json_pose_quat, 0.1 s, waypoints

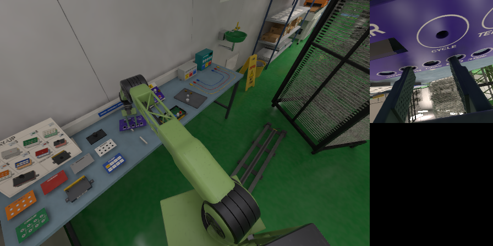R 878 353 26, -71 1 -70, 0 -100 -1, 53. Base. Camera 14 171 934, 63 -20 -75, -30 -95 0
{"arm": {"position": [0.878, 0.353, 0.026], "rotation": [0.004, -0.922, -0.001, 0.387], "gripper": 0.053}, "base": [0.000, 0.000, 0.000]}

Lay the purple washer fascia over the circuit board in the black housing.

{"arm": {"position": [0.878, 0.353, 0.024], "rotation": [0.002, -0.925, 0.002, 0.380], "gripper": 0.040}}
